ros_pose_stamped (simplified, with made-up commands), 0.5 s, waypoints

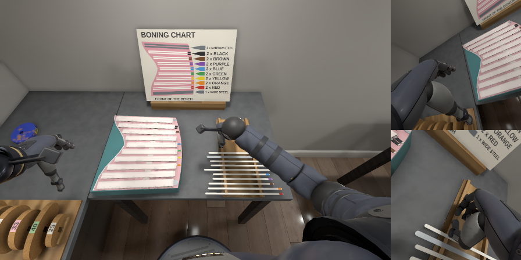R 512 -209 810, -12 4 -99, 96 -24 -13, 1, tips 17 35 106, 18 59 108, 6 43 74, -10 40 66, -21 40 59. L 401 268 1033, 0 0 -100, -100 0 0, 96, tips 15 12 123, 21 -106 124, 4 -106 125, -13 -107 122, -28 -104 102. Base. Head -13 53. Camera 122 -16 1468, 58 -13 -80, -22 -98 0
right_pose: {position: {x: 0.5118, y: -0.2091, z: 0.8098}, orientation: {x: -0.785, y: -0.616, z: 0.037, w: 0.052}}
right_gripper: {position: 0.0013}
right_thumb: {thumb_x: 0.0173, thumb_y: 0.0347, thumb_z: 0.1061}
right_index: {index_x: 0.0181, index_y: 0.0592, index_z: 0.1083}
right_middle: {middle_x: 0.0062, middle_y: 0.0430, middle_z: 0.0737}
right_ring: {ring_x: -0.0099, ring_y: 0.0399, ring_z: 0.0658}
right_little: {little_x: -0.0211, little_y: 0.0395, little_z: 0.0590}
left_pose: {position: {x: 0.4012, y: 0.2684, z: 1.0335}, orientation: {x: 0.707, y: -0.707, z: 0.000, w: 0.001}}
left_gripper: {position: 0.0960}
left_thumb: {thumb_x: 0.0150, thumb_y: 0.0120, thumb_z: 0.1231}
left_index: {index_x: 0.0211, index_y: -0.1057, index_z: 0.1242}
left_middle: {middle_x: 0.0040, middle_y: -0.1062, middle_z: 0.1253}
left_ring: {ring_x: -0.0126, ring_y: -0.1069, ring_z: 0.1215}
left_little: {little_x: -0.0282, little_y: -0.1044, little_z: 0.1022}
base: {forward: 0.0000, left: 0.0000, turn_left: 0.000}
head: {pan: -0.219, tilt: 0.932}

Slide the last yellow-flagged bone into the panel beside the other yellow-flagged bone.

right_pose: {position: {x: 0.4605, y: -0.2858, z: 0.7897}, orientation: {x: -0.783, y: -0.620, z: 0.031, w: 0.041}}
right_gripper: {position: 0.0015}
right_thumb: {thumb_x: 0.0174, thumb_y: 0.0340, thumb_z: 0.1062}
right_index: {index_x: 0.0180, index_y: 0.0588, index_z: 0.1081}
right_middle: {middle_x: 0.0061, middle_y: 0.0432, middle_z: 0.0737}
right_ring: {ring_x: -0.0100, ring_y: 0.0398, ring_z: 0.0658}
right_little: {little_x: -0.0208, little_y: 0.0396, little_z: 0.0590}
left_pose: {position: {x: 0.4011, y: 0.2686, z: 1.0335}, orientation: {x: 0.707, y: -0.707, z: -0.001, w: 0.001}}
head: {pan: -0.217, tilt: 0.931}
